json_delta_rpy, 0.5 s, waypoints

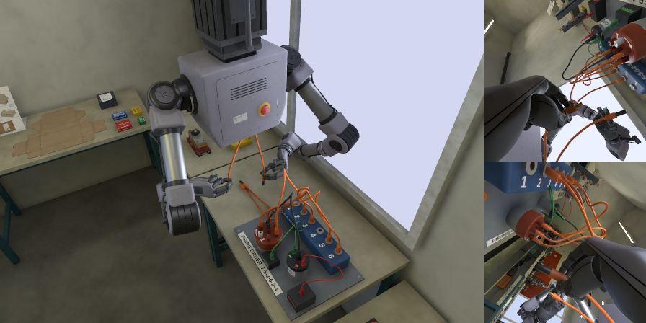R 1 -111 1063, 6 100 -7, -100 6 0, 9, tips 15 32 124, 21 58 126, 5 55 125, -12 43 55, -28 40 51. L 1 69 1126, 16 -99 -3, 97 16 -16, 8, tips 15 -45 123, 22 -68 125, 5 -67 125, -12 -43 56, -28 -40 50. Base. Camera -843 453 1983, 68 -37 -64, -52 -85 -6

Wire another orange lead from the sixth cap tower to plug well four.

{"right": {"position": {"x": -42.7, "y": -24.6, "z": -46.5}, "rotation": {"roll": -26.1, "pitch": -7.3, "yaw": 21.8}, "grip": 0.00, "thumb": {"thumb_x": 3.0, "thumb_y": 25.2, "thumb_z": -9.4}, "index": {"index_x": -1.0, "index_y": -13.9, "index_z": -5.2}, "middle": {"middle_x": 0.0, "middle_y": -12.5, "middle_z": -6.4}, "ring": {"ring_x": 0.2, "ring_y": -0.8, "ring_z": 0.7}, "little": {"little_x": 0.2, "little_y": 0.1, "little_z": -0.1}}, "left": {"position": {"x": -28.8, "y": -15.5, "z": -1.6}, "rotation": {"roll": -5.8, "pitch": -5.8, "yaw": 3.2}, "grip": 0.00, "thumb": {"thumb_x": 3.0, "thumb_y": -18.8, "thumb_z": -8.4}, "index": {"index_x": -1.0, "index_y": 11.3, "index_z": -3.2}, "middle": {"middle_x": 0.0, "middle_y": 9.3, "middle_z": -3.2}, "ring": {"ring_x": 0.2, "ring_y": 0.8, "ring_z": 0.7}, "little": {"little_x": 0.4, "little_y": 0.8, "little_z": 0.5}}, "base": {"forward": 0.0, "left": 0.1, "turn_left": 0.0}}
